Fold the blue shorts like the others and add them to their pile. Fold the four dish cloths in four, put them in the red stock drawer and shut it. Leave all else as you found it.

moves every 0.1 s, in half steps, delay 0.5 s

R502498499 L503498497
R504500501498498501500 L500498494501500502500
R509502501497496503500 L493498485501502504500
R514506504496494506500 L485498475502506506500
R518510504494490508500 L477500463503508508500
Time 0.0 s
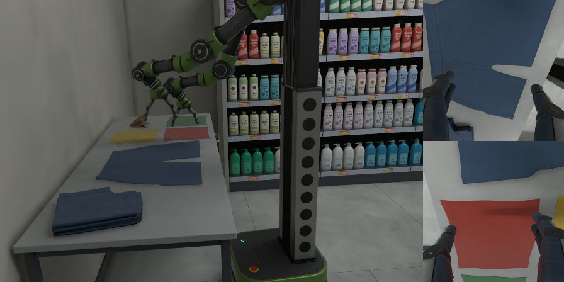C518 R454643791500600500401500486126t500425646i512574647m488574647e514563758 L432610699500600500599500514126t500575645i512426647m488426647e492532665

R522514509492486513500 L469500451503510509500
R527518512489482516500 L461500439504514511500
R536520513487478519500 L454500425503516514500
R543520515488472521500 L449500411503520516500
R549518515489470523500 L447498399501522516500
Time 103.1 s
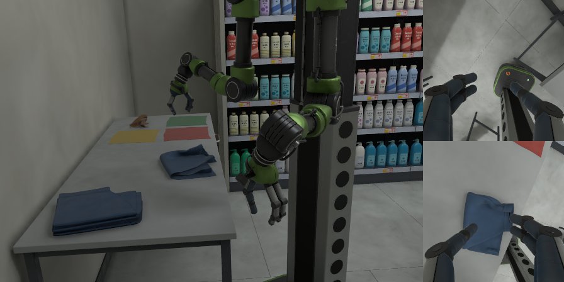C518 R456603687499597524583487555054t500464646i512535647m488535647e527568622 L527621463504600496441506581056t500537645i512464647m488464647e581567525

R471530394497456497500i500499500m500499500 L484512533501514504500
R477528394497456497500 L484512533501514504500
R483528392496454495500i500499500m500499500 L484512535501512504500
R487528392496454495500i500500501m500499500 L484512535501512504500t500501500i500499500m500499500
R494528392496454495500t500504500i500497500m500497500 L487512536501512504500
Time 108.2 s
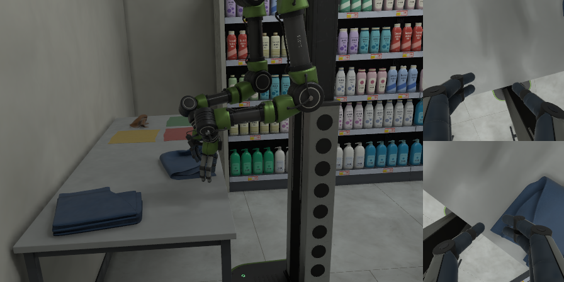C518 R486643636500600499424501565030t500476645i512523647m488523647e553567676 L492638580492600506533497594064t500541645i512460647m488460647e574565564

B515505456
B518505446
B520506438
B522508432
B525508427
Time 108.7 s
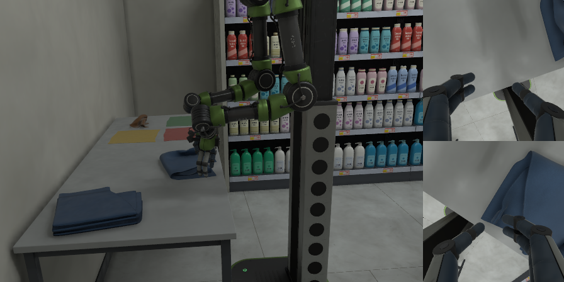C518 R486643642500600500429500570030t500476645i512523647m488523647e555567677 L488638587493599508539496592064t500541645i512460647m488460647e568565564

B525509424
B525509424
B524509426
B523507430
B521507436
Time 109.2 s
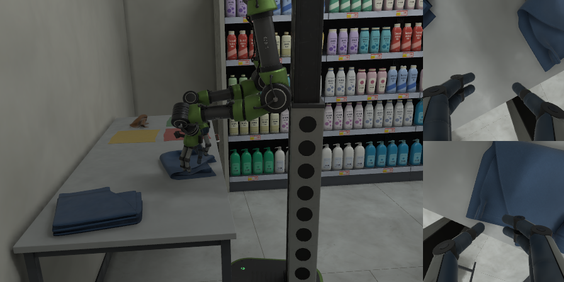C518 R482643658500600499446500584030t500476645i512523647m488523647e557567676 L472638603494599509559496581064t500541645i512460647m488460647e543565562

B519506444
B515506454
B511504465
B507503477
B504501489
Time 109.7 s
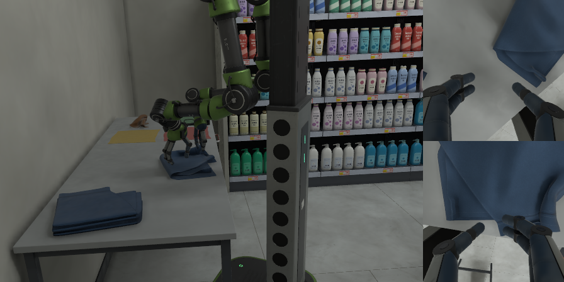C518 R482643675500600500472500596030t500476645i512523647m488523647e559567673 L457638626497599510579496561064t500541645i512460647m488460647e515565567

hold
hold
hold
hold
hold
